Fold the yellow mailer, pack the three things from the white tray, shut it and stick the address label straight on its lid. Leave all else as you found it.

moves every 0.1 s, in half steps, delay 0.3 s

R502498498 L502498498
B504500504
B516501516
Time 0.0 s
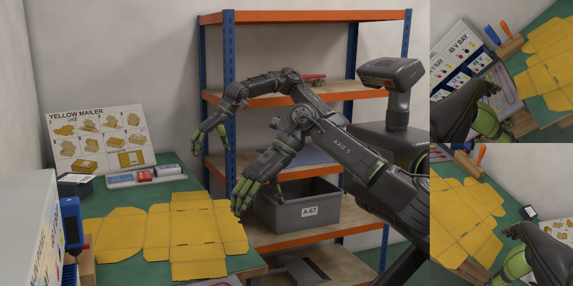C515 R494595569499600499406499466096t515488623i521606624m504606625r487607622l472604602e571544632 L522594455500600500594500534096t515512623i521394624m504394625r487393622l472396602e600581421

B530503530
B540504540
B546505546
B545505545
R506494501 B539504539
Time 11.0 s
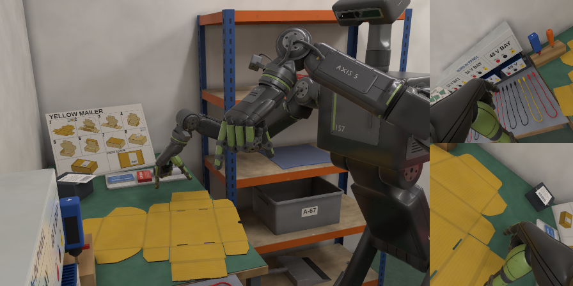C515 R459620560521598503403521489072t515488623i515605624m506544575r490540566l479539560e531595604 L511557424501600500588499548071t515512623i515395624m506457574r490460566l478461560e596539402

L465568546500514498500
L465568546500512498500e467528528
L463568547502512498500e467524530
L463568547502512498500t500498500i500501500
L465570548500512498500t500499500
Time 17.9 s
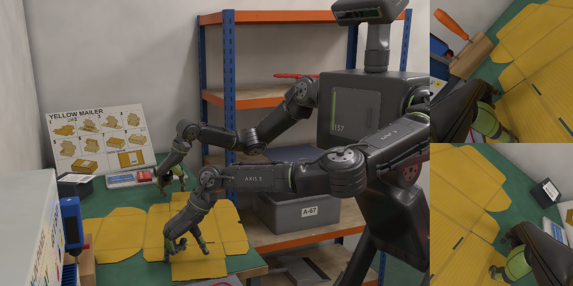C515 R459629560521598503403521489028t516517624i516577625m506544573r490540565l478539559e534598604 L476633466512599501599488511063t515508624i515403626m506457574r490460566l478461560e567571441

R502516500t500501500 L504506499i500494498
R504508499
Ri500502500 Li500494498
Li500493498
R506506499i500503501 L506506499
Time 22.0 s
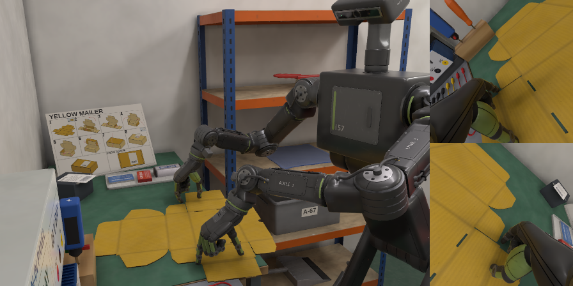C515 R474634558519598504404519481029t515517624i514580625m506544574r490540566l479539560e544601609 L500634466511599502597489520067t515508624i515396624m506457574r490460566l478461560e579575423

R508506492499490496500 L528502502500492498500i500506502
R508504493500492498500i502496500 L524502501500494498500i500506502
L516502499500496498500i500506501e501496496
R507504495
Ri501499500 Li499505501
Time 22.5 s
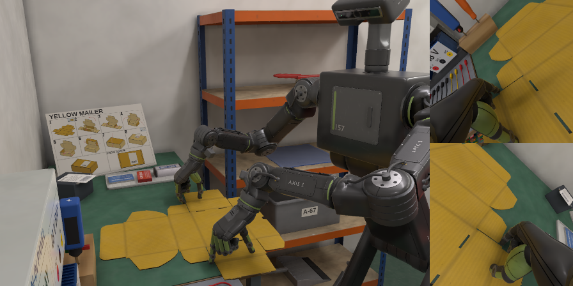C515 R475634556519598506406520473027t515517624i515575625m506544574r490540566l479539560e544600610 L507634468510599504595489528066t515508624i516398625m506457574r490460566l479461560e583576420

hold
R507498497i501500500 L506500501t500499500i499506501
R507470497 L506478511
R503438497i500501501 L506456528502500500500t500498500i500505501
R488424491500500498500i499502500 L502464556505500507500t500495501i500504501m500500499r500500499l500500499
R471432481501500496500t500499500i499503500 L501490578506500510500t500496500i500499500m500500499r500499500l501500500
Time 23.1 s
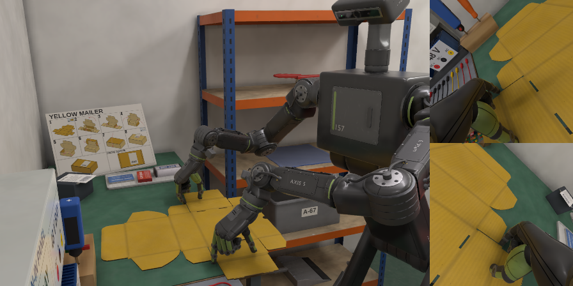C515 R476633556520598506406520472026t515517625i516574625m506544574r490540566l479539560e543600610 L508634468511599503595489528064t515507624i515401625m506457574r490460566l478461560e582575420

R449458470502500492500 L501502588506500510500t500495501i500504500r500500499
R431480458502500490500t500498500i500502500 L501504590506500510500t500498499i500500499m500500501r500500501e473516549
R424490453502500492500 L503504589508500510500t500491501i501508501m500500499r500500499l500500499e474516552
R424492453504500493500t500498500i500501500 L504504587508500510500t500499499i500499499m500500501r500500501l499500500e478520553
R426494453504500493500i500501500 L504510575506500510500t500496500i500505500m500500499r500500499l500500499e483522551
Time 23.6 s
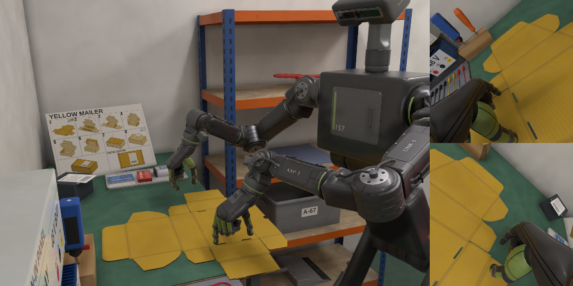C515 R469619552523597507407524472028t515517624i515577625m506544574r490540566l479539560e531595604 L508629484505600507596493528057t515502625i515405626m506457574r490459566l479461559e578577427

R424494455501502494500t500498500i500502500 L504518558505500507500t500490500i500511500m500500497r500500497l500499498e489520543
R424496455501502494500t500499500 L503526533t500502500i500497500m500500501r499500500l501500500
R426496455503500495500t500498500i500502500 L502528511501500504500m500500501r500500501l500500501
R437496460503500497500t500499500 L504516501498500510500i500491499
R450496467500500498500 L511510498495500515500t500505499i500495499l500500501
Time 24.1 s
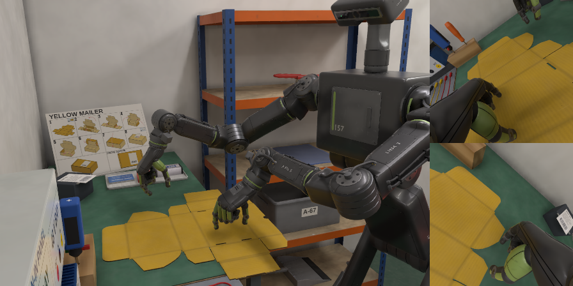C515 R445617538533594509410534474031t515515624i515579625m506544574r490540566l479539560e511585577 L507633507497599513596499527042t515493625i515416626m506456572r490460564l479461558e573583441

R457498474500502498500 L513510499494500519500t500505499
R469516483502502498500 L510510500495500515500
R490550492 Lt499506499
R508564500 Lt500507499
R525550507
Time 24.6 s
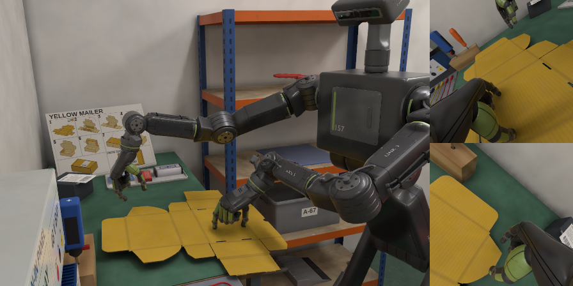C515 R431616529538592510412539474033t515514624i515580625m506544574r490540566l479539560e504571560 L507634508486598511596510527050t515496625i515407626m506457574r490460566l478461560e574585441

R537526510 Lt500508500
R546512512 Lt500508500
R539502509 L507506497501500494500t500509499
R520498502 L503496497504500482500t500509499
R509498498i500498500 L500486498507500479500t500506499i500497499
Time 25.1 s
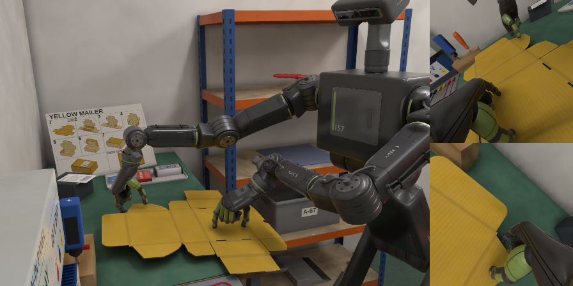C515 R433628529538592511412539475033t515514624i515580625m506544574r490540566l479539560e506578561 L507634508484598510595513527051t515497624i515406625m506457574r490460566l479461560e574586441

Ri500498500 L507484506505500485500t500500501i500497500
Ri500498500 L514488511502500492500t500500501i500496500e490490508
L515492514501500494500t500498501e492492508
L515494514t500502500i500497500
L515496514501502496500t500502500
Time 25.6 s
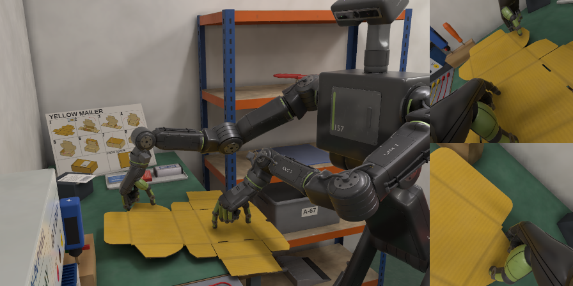C515 R438629530538592511411539475034t515513624i515581625m506544574r490540566l479539560e509583566 L508632509497599514596499527063t515507624i515403625m506457574r490460566l479461560e573584441

L515496514501502494500t500504499i500496499
Ri500501500 L515496514
L514500511501500496500t500504499i500496499
L512506511501500496500
L509514506
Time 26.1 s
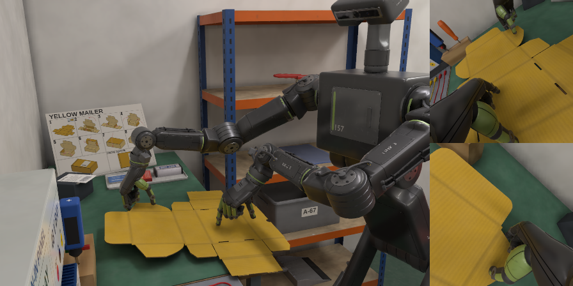C515 R438629530538592511412539475033t515513624i515580625m506544574r490540566l479539560e509583566 L512631513502599515596494527067t515509624i515398625m506457574r490460566l479461560e571583444

L505522503
L504522499
Ri500498501 L504514499500500498500
hold
L502510498501500496500i501502501
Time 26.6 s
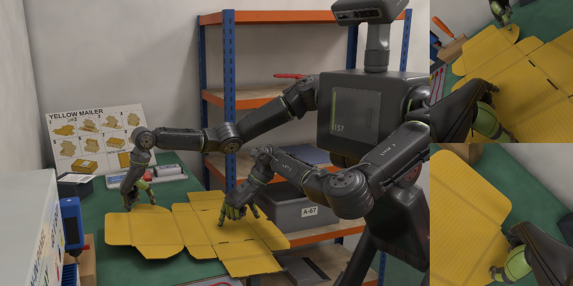C515 R438629530538592511412539475034t515513624i515581625m506544574r490540566l479539560e509583566 L514634515504599515596492527073t515513623i515394623m506457574r490460566l479461560e572585445

R502498500
R508486502500498502500t501504500 Li502502501
R517464506499500504500t502518497i502484497m500500498r500500498l500500498 Li502502501
R528440510499500506500t502529493i503473494m500500497r500500497 Li502502501
R541422517498500508500t503538487i505460488m500500497l501500497
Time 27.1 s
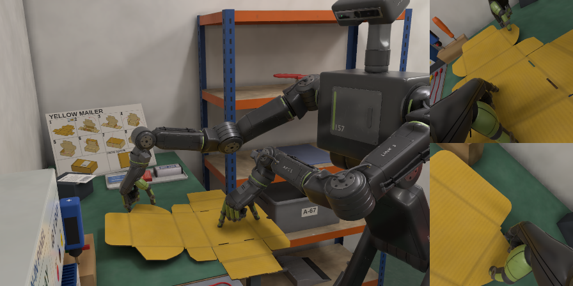C515 R438629530538592511412539475034t515513624i515582626m506544574r490540566l479539560e509583566 L514635515502599515596494527073t515512623i514393623m506457574r490460566l479461560e572586445

R555414520497500512500t499489502i500504501m500500502r500500502l500500501 Li502502501
R565416522495500511500i497519505m500500502r500500502
R573424522494500511500t498470507i497523504m500500503
R579432523491500512500t499488502i498514501r500500501e525502571
R584442527485500511500t500497500e530486597
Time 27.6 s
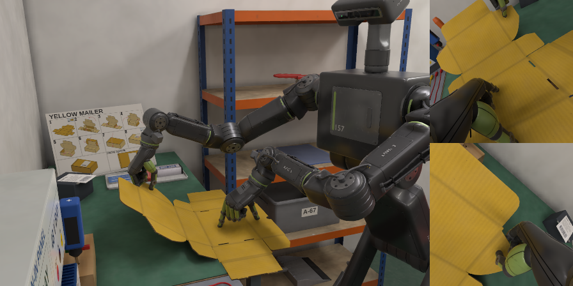C515 R446612534530595509409531474000t517543618i517559622m506543571r490540564l479539557e512586577 L514635515502599515596494527072t515512623i515394624m506457574r490460566l479461560e572586445

R590452530480500508500i500501500e540470615
R596466529475500503500i500497500e555472612
R600478530472500498500i501494500
R600490528471500494500i501492499 Li502503501
R598504528473500492500i501491499e592552538
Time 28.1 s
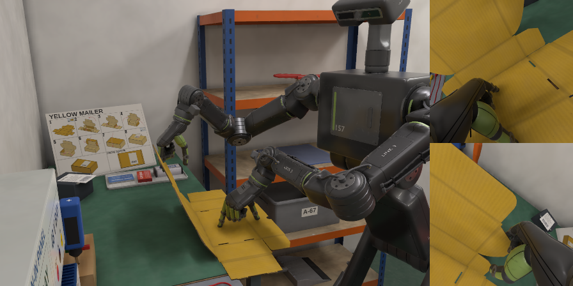C515 R468596541519598498406517472033t515517624i514586626m506543574r490540566l478539559e520585601 L514635515502599515596494527072t515512623i515394624m506457574r490460566l479461560e572586445

R590516528475500493500i501492499
R580524526477500493500i501493500
R573530522479500491500i501493500
R565534522481500492500
R548526517487500495500 Li502504502
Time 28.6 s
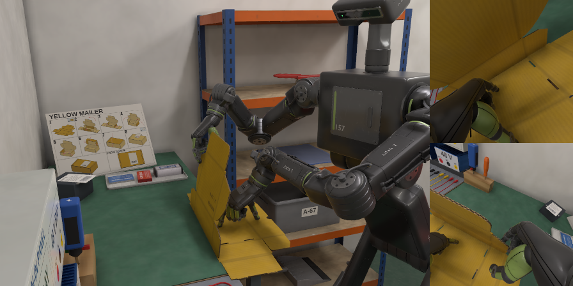C515 R494595548521594472406512469029t515517624i514579625m506543574r490540566l478539559e544593617 L514635515502599515596494527073t515512623i515394623m506457574r490460566l479461560e572586445

R523512507
R506504501498498498500
Li501505502
R500500498 L502508498
Li501505502
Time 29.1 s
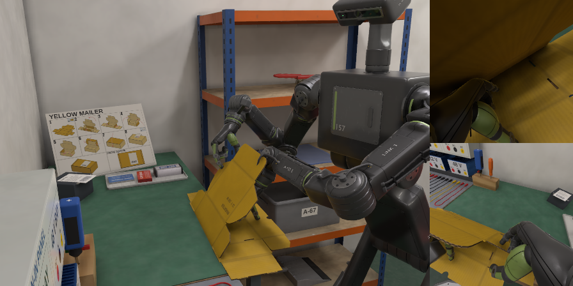C515 R508602553525588459406511467028t515517624i515576625m506543574r490540566l478539559e567605615 L514635515502599515596494527073t515512623i516393623m506457574r490460566l479461560e572586445

hold
Ri500496500
hold
Li501505502
hold
hold
